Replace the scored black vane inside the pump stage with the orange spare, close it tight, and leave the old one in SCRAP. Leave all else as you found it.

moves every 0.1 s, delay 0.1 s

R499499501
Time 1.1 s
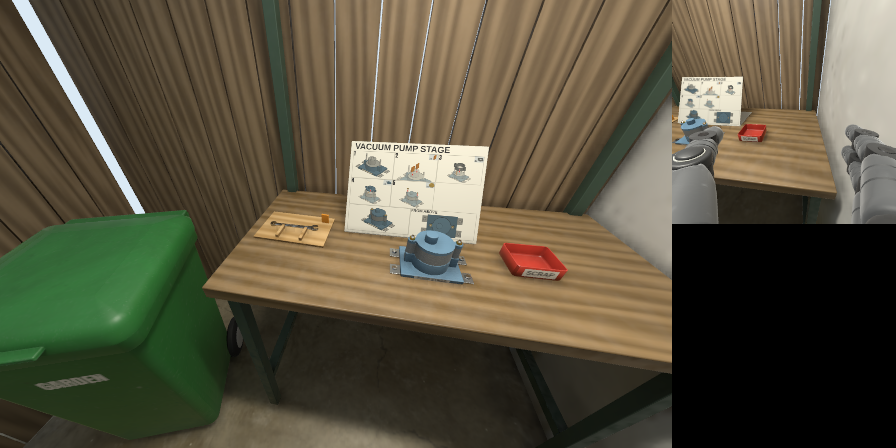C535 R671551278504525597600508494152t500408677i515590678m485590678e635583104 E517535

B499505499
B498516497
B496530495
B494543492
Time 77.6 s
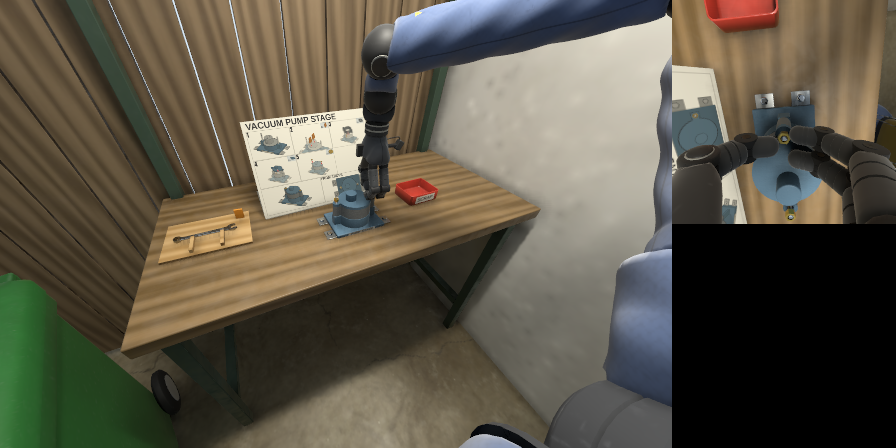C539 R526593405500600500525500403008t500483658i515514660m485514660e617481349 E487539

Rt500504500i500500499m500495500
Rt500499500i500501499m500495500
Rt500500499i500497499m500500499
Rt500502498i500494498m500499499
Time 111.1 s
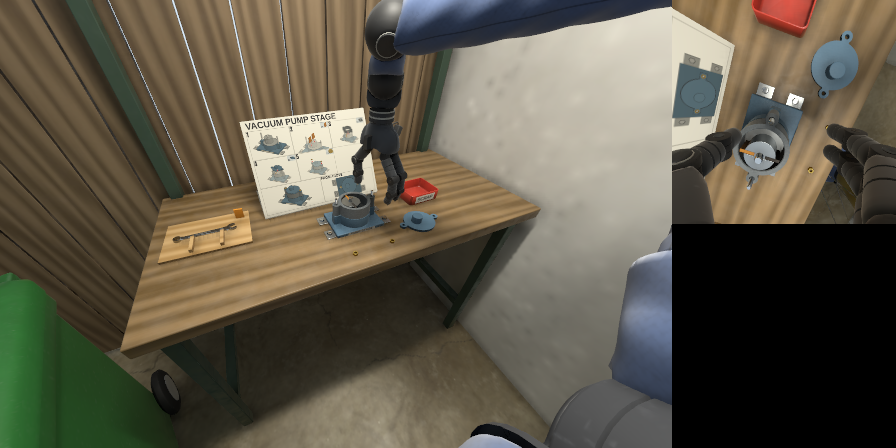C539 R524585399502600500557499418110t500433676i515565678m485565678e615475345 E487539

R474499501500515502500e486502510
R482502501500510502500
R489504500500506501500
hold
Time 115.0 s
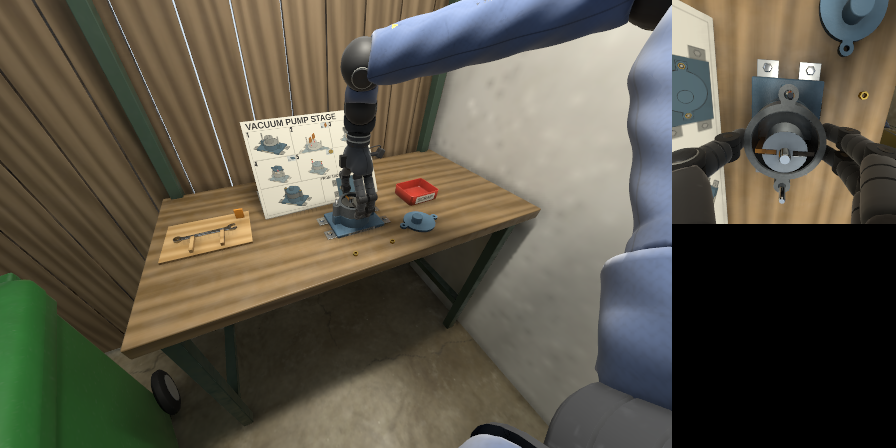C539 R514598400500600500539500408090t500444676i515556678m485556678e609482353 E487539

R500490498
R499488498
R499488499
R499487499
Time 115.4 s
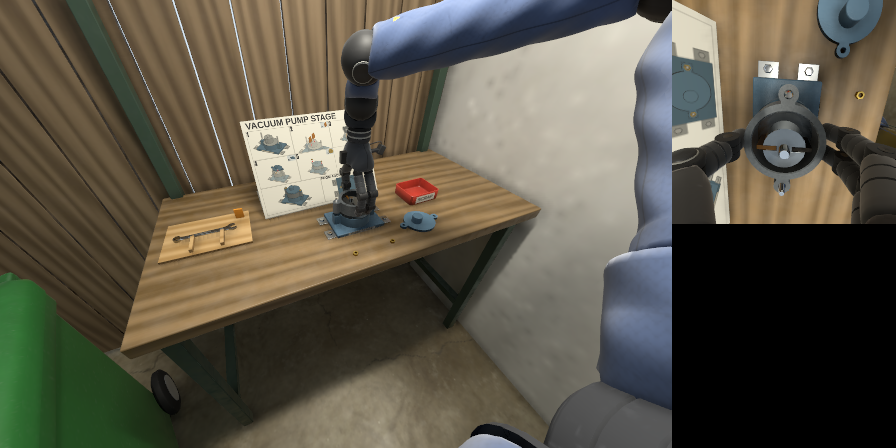C539 R514595400500600500539500408090t500444676i515556678m485556678e609480352 E487539

R499487499
R499487499
R499487498
R499487498
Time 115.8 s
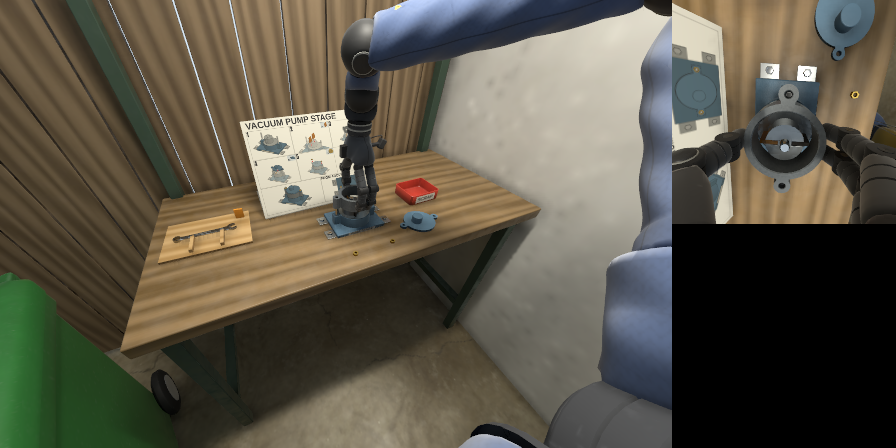C539 R514591400500600500539500408090t500444676i515556678m485556678e610478350 E487539

R499487499
R499487499
R499488499
R499488499
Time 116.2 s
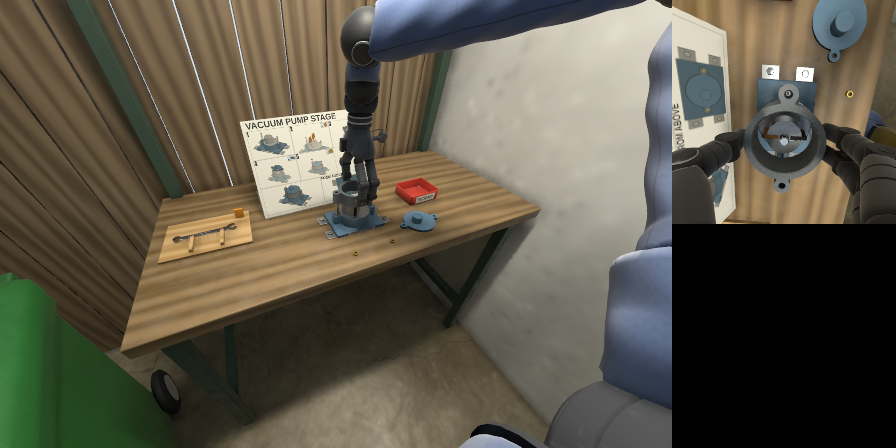C539 R514587400500600500539500408090t500444676i515556678m485556678e610476349 E487539

R499488499
R499487499e500495497
R499488498e500495497
R499489498e500497498
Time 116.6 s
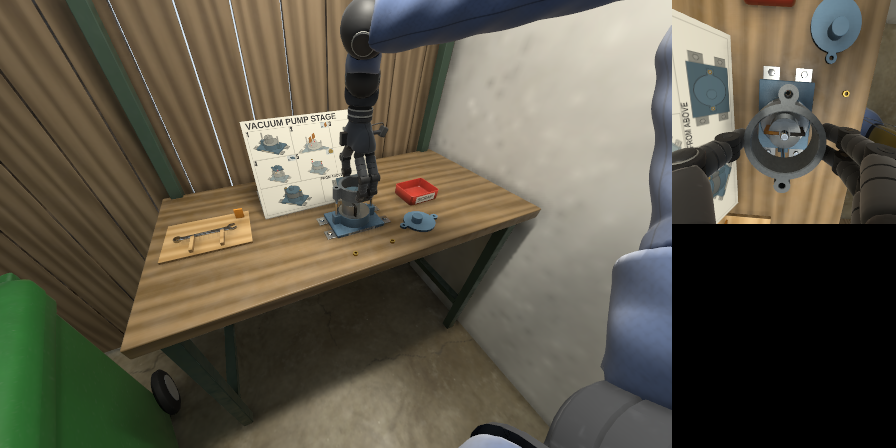C539 R514583400500600500539500408090t500444676i515556678m485556678e609474348 E487539

R499492499e501499499
Re501501500
hold
hold
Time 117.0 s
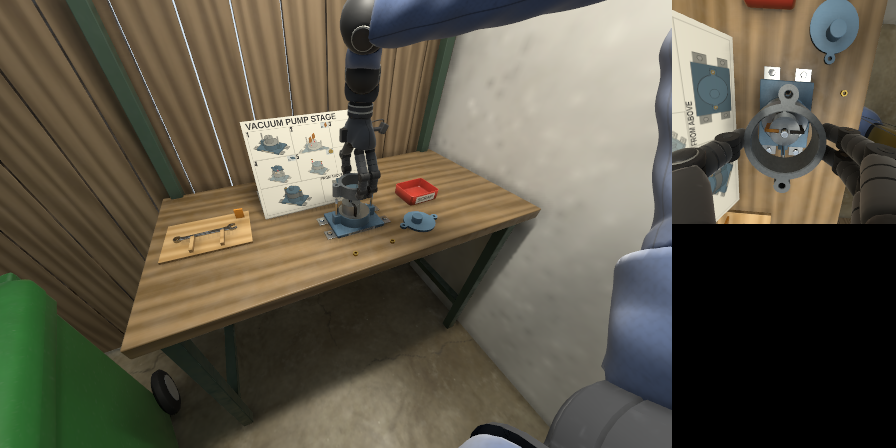C539 R514582400500600500539500408090t500444676i515556678m485556678e609474348 E487539

R494490496
R487485493
R475488488e485494503
R465494484e479495507
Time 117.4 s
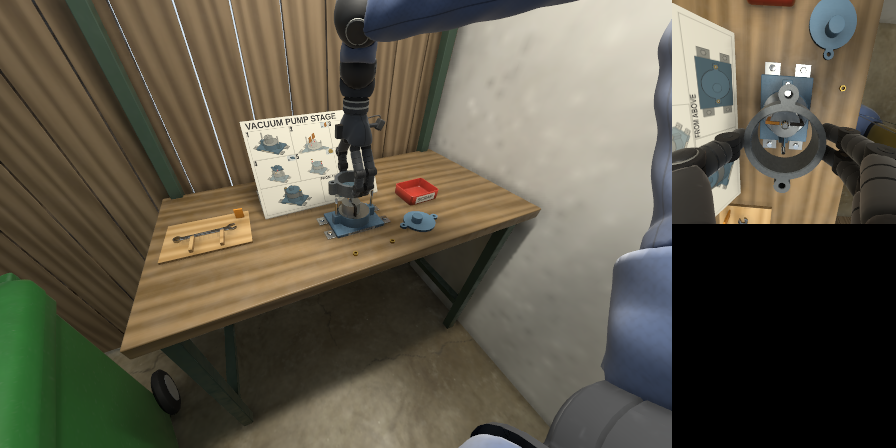C539 R508579397500600500539500408090t500444676i515556678m485556678e605472348 E487539

R461497482500500500500e475497509
R461497483e475497508
R461496483500500501500e475498508
R461495482e474498508
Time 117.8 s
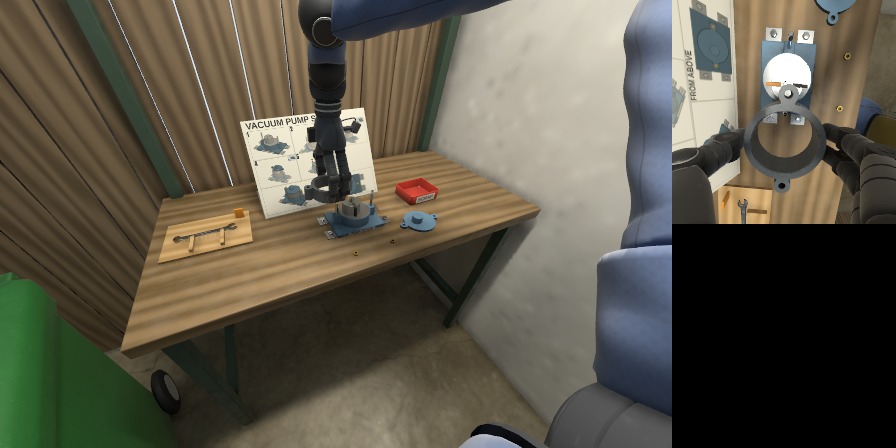C539 R491579390500600500539500408090t500444676i515556678m485556678e593470351 E487539

R462496482e473499508
R462498483e473500508
R465507484e475505510
R472518487e479510513
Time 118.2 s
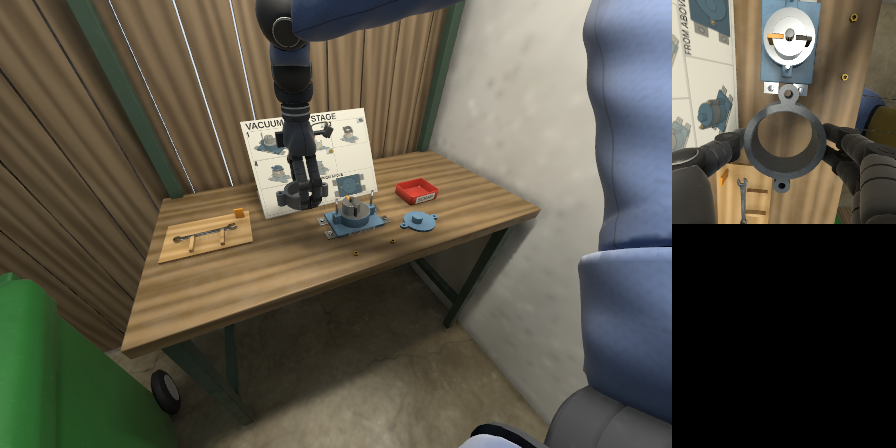C539 R475580383500600500539501408090t500444676i515556678m485556678e580469355 E487539

R485529493e488517515
R496535497e496521516
R500537499e500523516
R500534499500500501500e499521514
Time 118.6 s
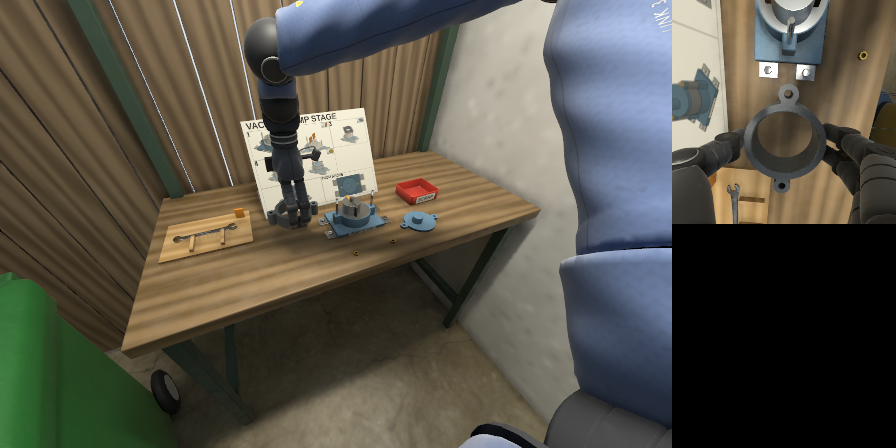C539 R471597381499600500539500408090t500444676i515556678m485556678e575477362 E487539

R499526498e499517511
R500516498e500512508
R500509499e500508505
R500506499e500507504
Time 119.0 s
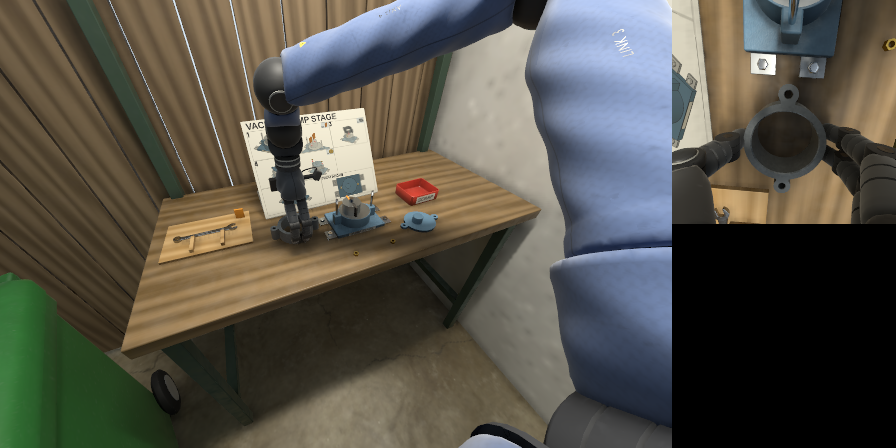C539 R471607381499600500539500408090t500444676i515556678m485556678e574483365 E487539

R499505499e500507504
R499504499e500506503
R500501498e500503501
R500498498e500502501
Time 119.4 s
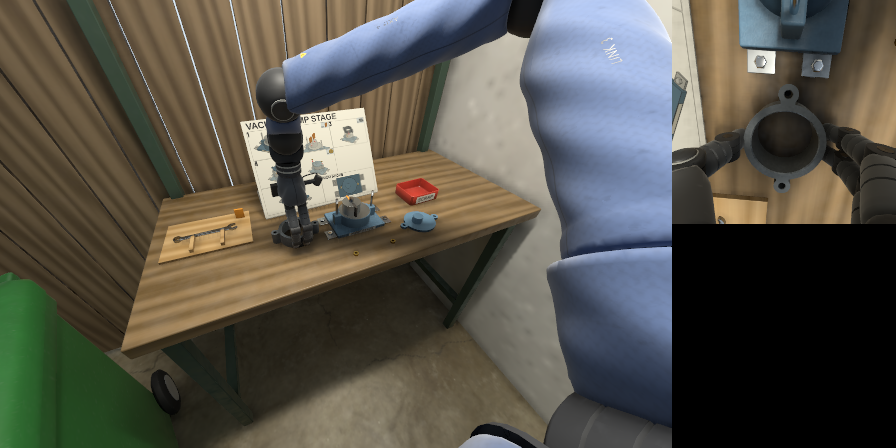C539 R471610381499600500539500408090t500443676i515556678m485556678e574484366 E487539

Re500501501
hold
R499499499t500519498i500484499m500485499
Rt500506500i500495500m500495500
Rt500499500i500501500m500501500
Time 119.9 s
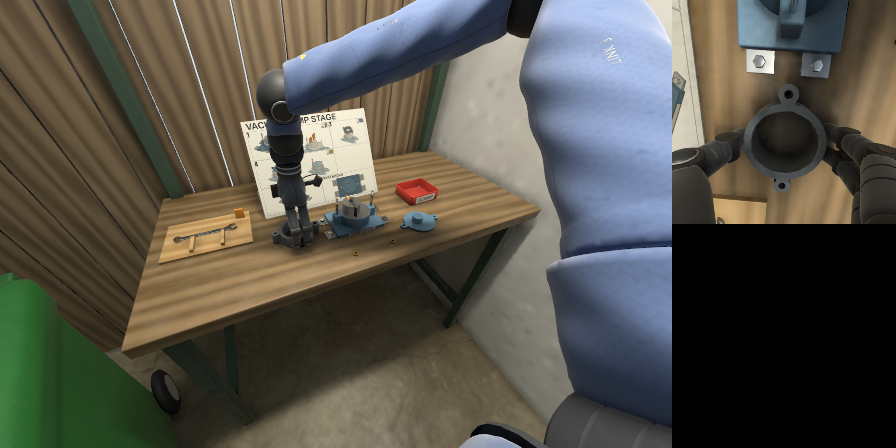C539 R471610381499600500539500408092t500442676i515557678m485557678e574484366 E487539

Rt500498500i500502500m500502500
Rt500497500i500503500m500503500
Rt500496500i500504500m500504500
Rt500492500i500508500m500508500
Ri500506500m500506500
hold
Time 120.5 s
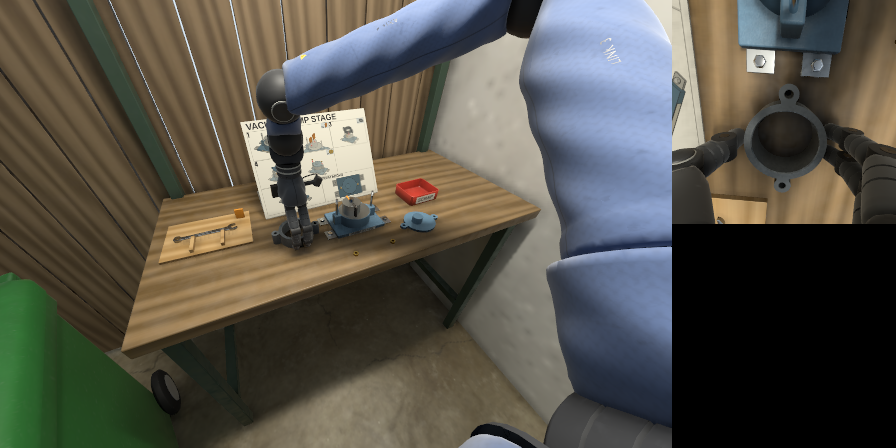C539 R471610381499600500539500408105t500436677i515563678m485563678e574485366 E487539

hold
hold
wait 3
R500490499
R500480499
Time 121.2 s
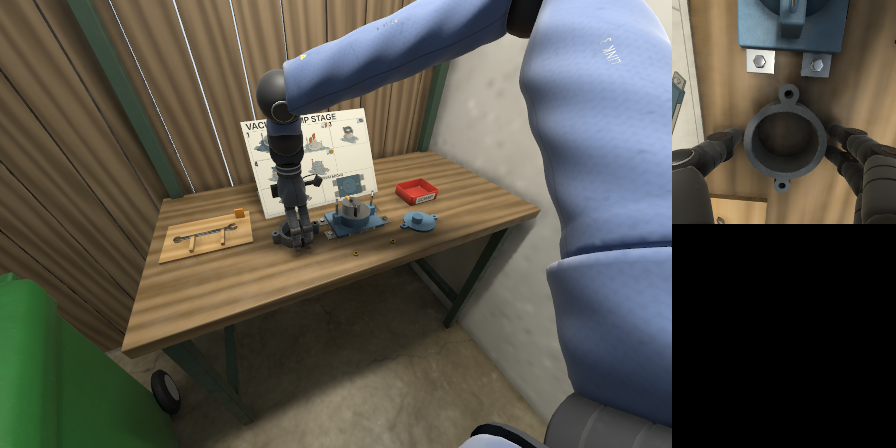C539 R471609381499600500539500408110t500433676i515565678m485565678e574484366 E487539

R499473499
R499471499e503486490
R499475499e502487491
R499481499
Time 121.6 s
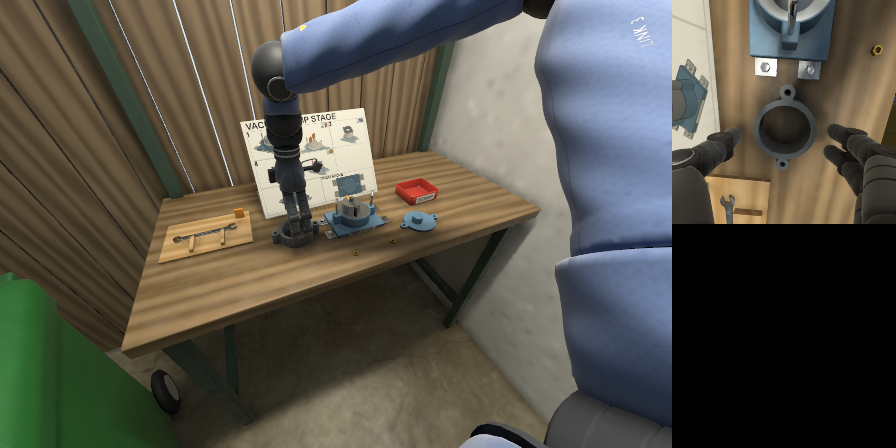C539 R471597382498600500539501408110t500433676i515565678m485565678e576477362 E487539

R499490499
hold
hold
hold
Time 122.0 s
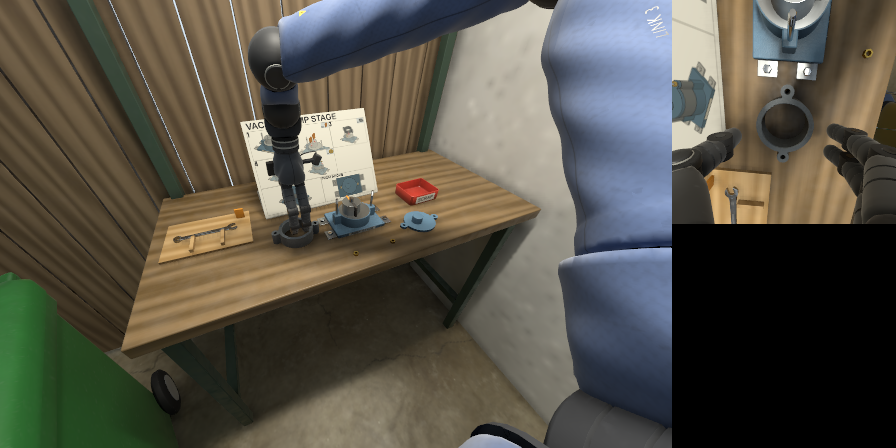C539 R471595381499600500539500408110t500433676i515565678m485565678e576476361 E487539

Rt500496501i500504501m500504501
Rt500489502i500511501m500511501
Rt500481501i500515501m500515501
Rt500483500i500515500m500515500
Rt500485498i500510500m500510500
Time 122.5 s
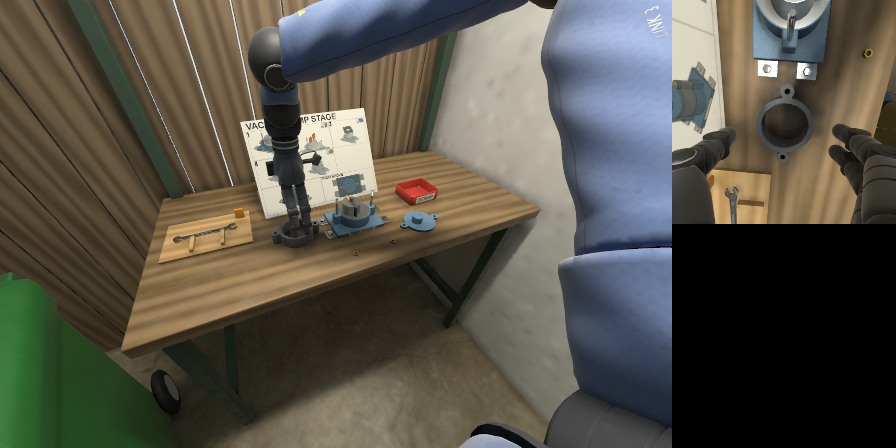C539 R471595381499600500539500408138t500418678i515579679m485578679e576476361 E487539

Rt500493499i500510499m500510499
hold
hold
R500488499t500504500i500495500m500495500
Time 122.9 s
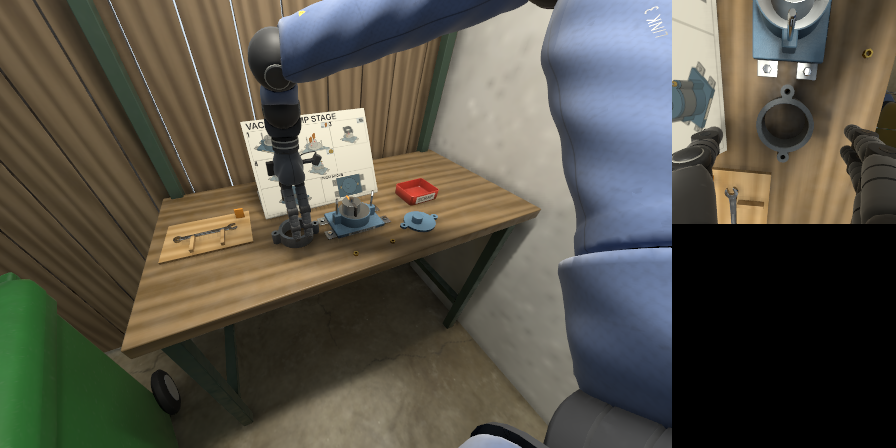C539 R471595381499600500539500408152t500408677i515591678m485590678e576476361 E487539

R501476499t500512500i500488500m500488500
R504468499501498500500i500488500m500488500
R511467500501496501500t500510499i500489499m500489499e515484485
R522477501503492501500t500508500i500489500m500489500
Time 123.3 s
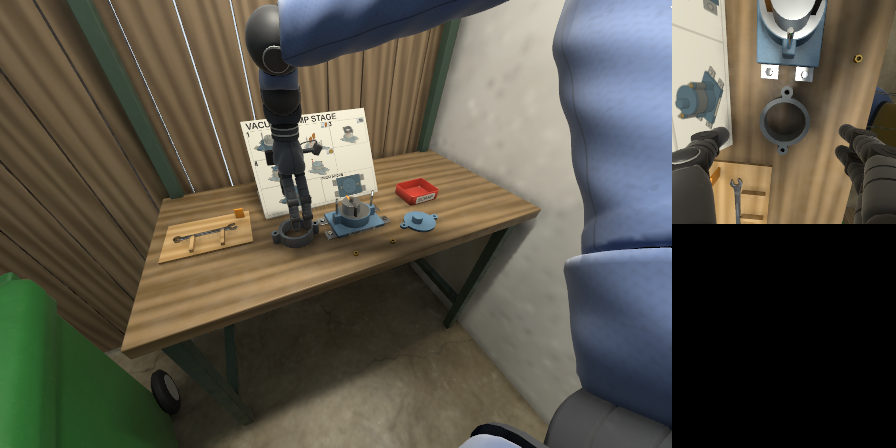C539 R473584382498600501541502409137t500419677i515578678m485578678e581470356 E487539

R532490502505487502500t500507500i500489500m500489500
R537497503505485503500t500506500i500495500m500495500
R540499503505485503500t500506500i500496500m500496500
R540500502506485502500t500499500e548507485
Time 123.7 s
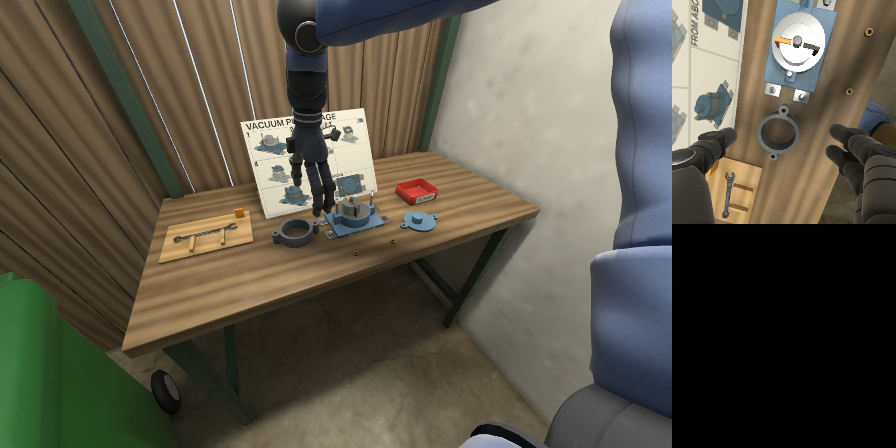C539 R487580383493600507558509419117t500428677i515568678m485567678e600471350 E487539

R539499502506485502500t500505501i500491500m500491500e548508482
R538498503505485502500t500503500i500499500m500499500e550512482
R540499503505485503500i500498500m500498500e551516481
R540499504506485503500t500502499i500503500m500503500e552519479
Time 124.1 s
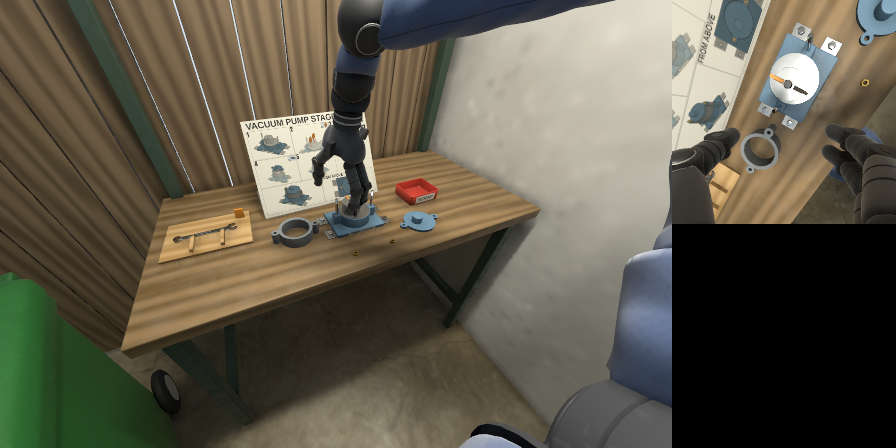C539 R505580385487598513575518436108t500432677i515563678m485563678e622475341 E487539

R540499503506485502500e551522478
R539499503506485502500m500502500e549524476
R537501503505486502500e546526477
R527511502504490501500e534525486
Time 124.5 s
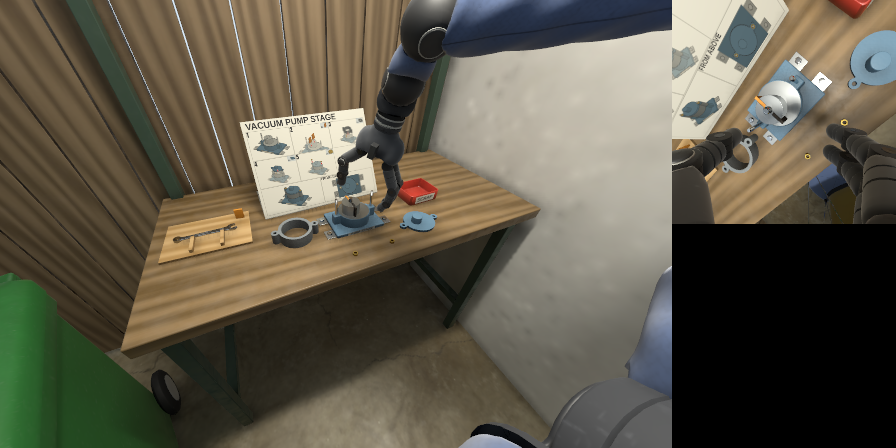C539 R523581387479596517586526457109t500434677i515565678m485565678e643485330 E487539

R515521501502494501500e520522496
R505521500
R501516499
R499508498
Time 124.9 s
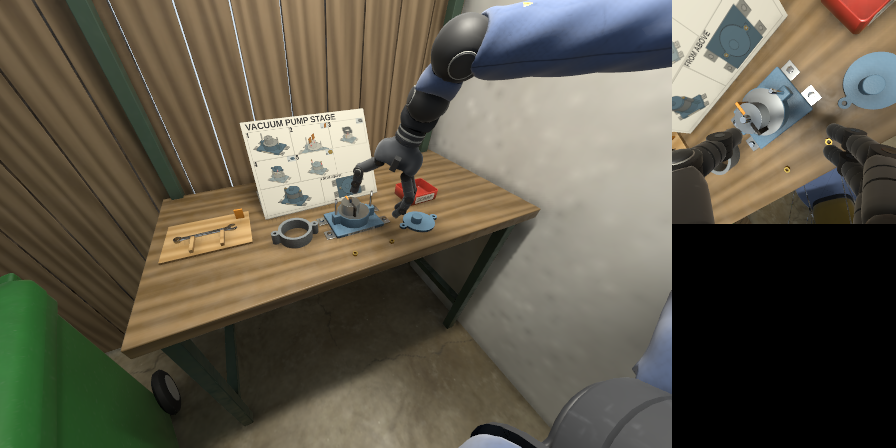C539 R529589388476596517589529465109t500434677i515565678m485565678e648492330 E487539

hold
hold
hold
R499504499
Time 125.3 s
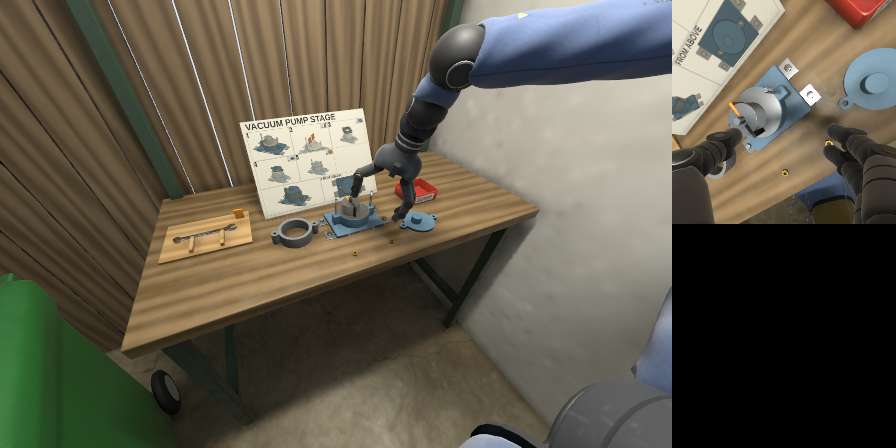C539 R529591388476596518589529465109t500434677i515565678m485565678e648492330 E487539

R498509499
R498510499
R499508499e503512504
R500507499e504516505
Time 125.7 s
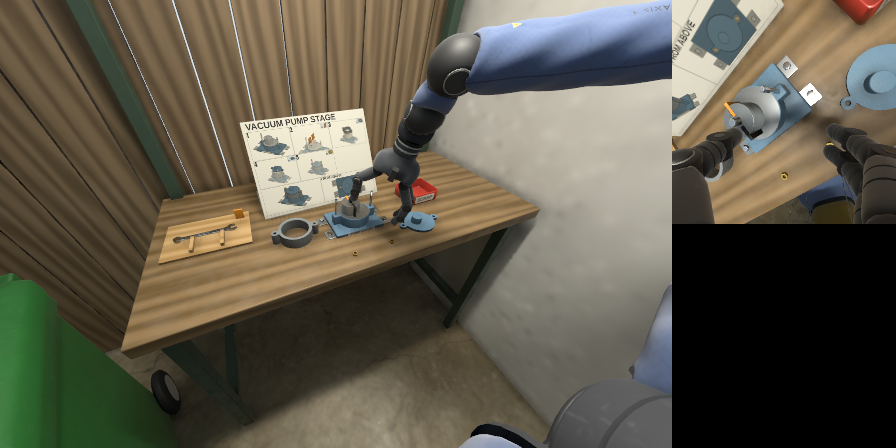C539 R528595388476596517589529465109t500434677i515565678m485565678e648495332 E487539

R500506499e504515505
R499505499e502510504
R499503498e501506502
R500501497t500499500e502505500
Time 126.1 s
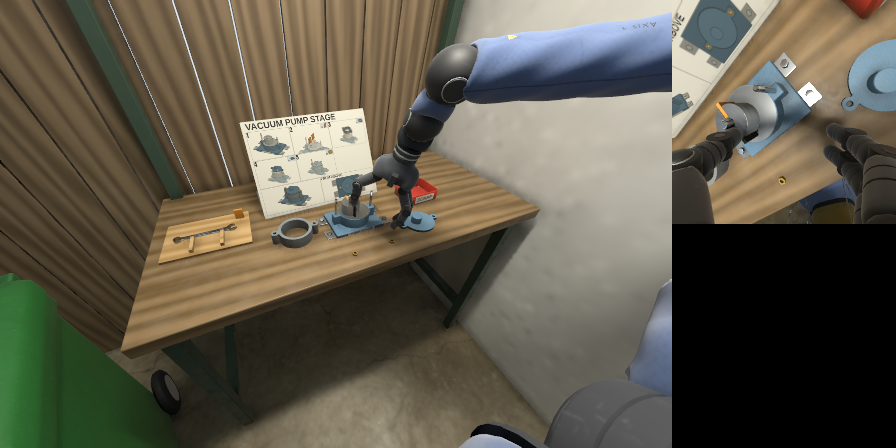C539 R528598388476596517589529465109t500434677i515565678m485565678e649499334 E487539

R501500496e503504498
R501499495500500499500e503503499
R501499495
R500499495
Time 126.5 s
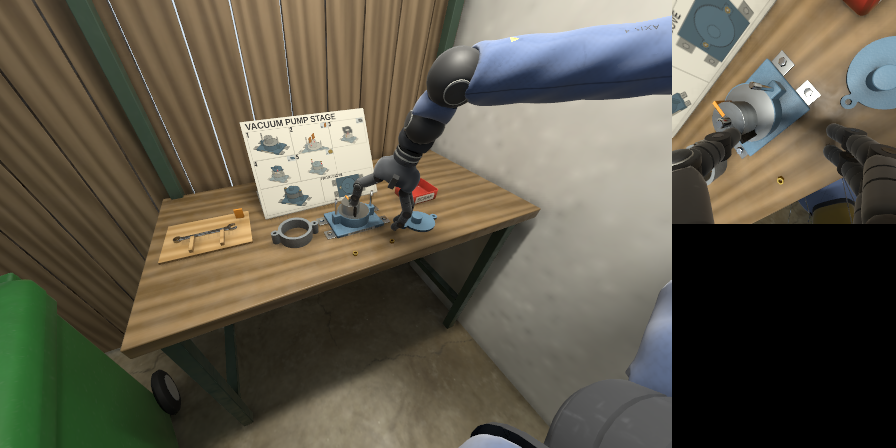C539 R529598387476596518589529465111t500432676i515565678m485565678e650499333 E487539

R500499495t500502501
R500497497
R500494498
R499491498t500502500
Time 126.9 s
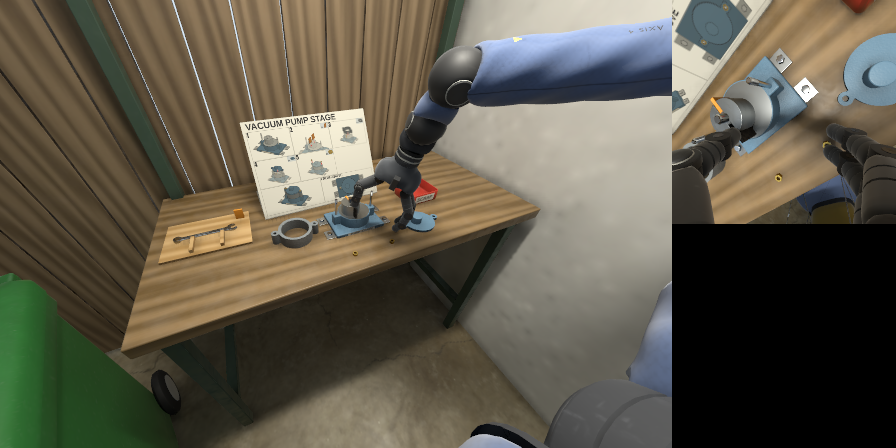C539 R530597386477596518589528465110t500433677i515565678m485565678e650499333 E487539

R499488499
R499488499t500500499
R499490499
R499494499
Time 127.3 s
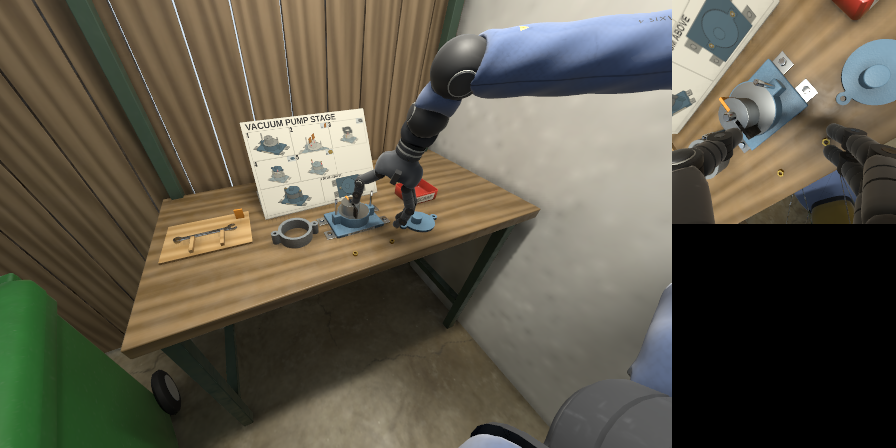C539 R529593386477596518589528465109t500434677i515565678m485565678e650498332 E487539

hold
hold
R498498499501500499500t500508500i500492500m500492500
R496498499t500512500i500488500m500488500
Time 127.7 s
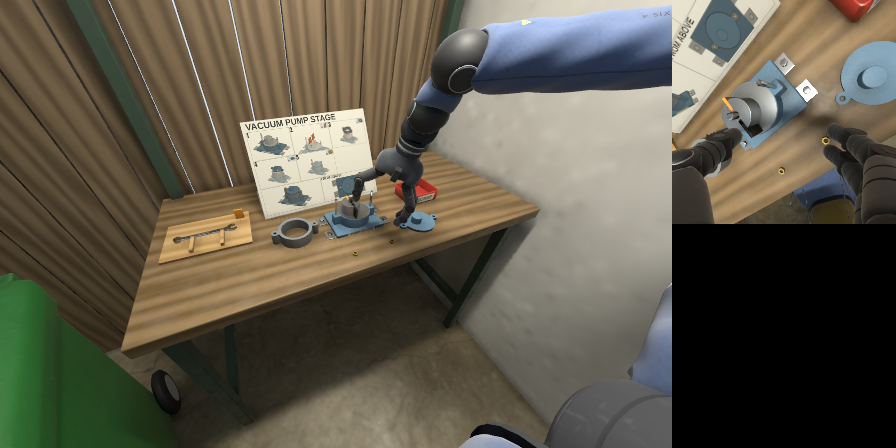C539 R529592386477596518589528465109t500434676i515565678m485565678e650497332 E487539

R495498499501500499500i500488500m500488500
R495498499501500498500t500507500i500488500m500488500
R495498498501500498500t500504500i500488500m500488500
R495498498502500498500t500504500i500488500m500488500
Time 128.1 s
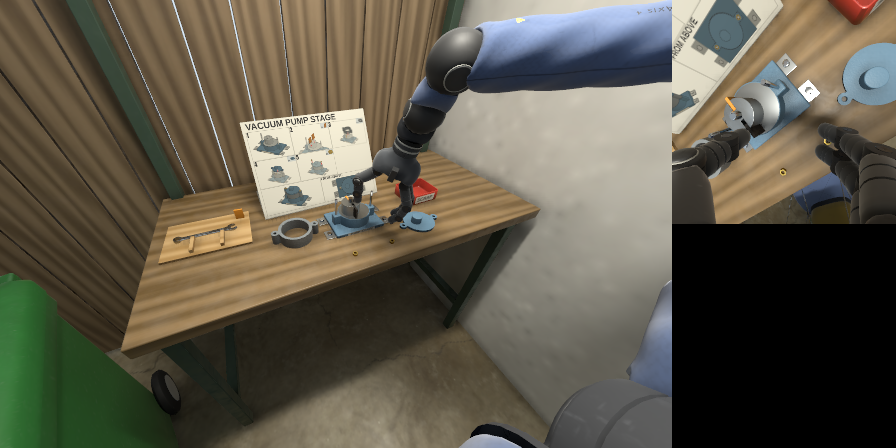C539 R528592386479596519590526466082t500446676i515550678m485550678e647495334 E487539

R496498499t500507500i500488500m500488500
R495498499501501498500t500512500i500488500m500488500e494494502
R494498499502501497500t500512500i500488500m500488500e490491503
R492497499502500497500t500512500i500488500m500488500e490493505
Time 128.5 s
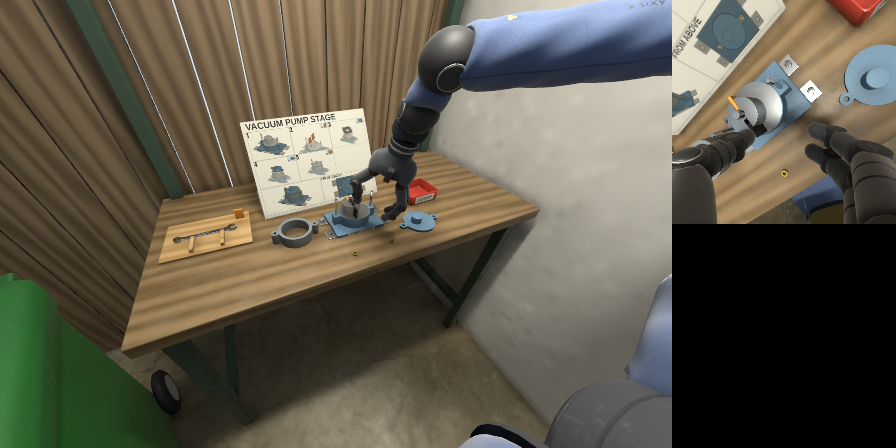C539 R526592386482596521591525465058t500455676i515536678m485536678e643491335 E487539

R493497498502500497500t500512500i500488500m500488500e489494506
R493498498502500497500t500512500i500488500m500488500e490493505
R493498499502500497500t500512500i500494500m500494500
R493497499502500497500t500512500i500495500m500495500
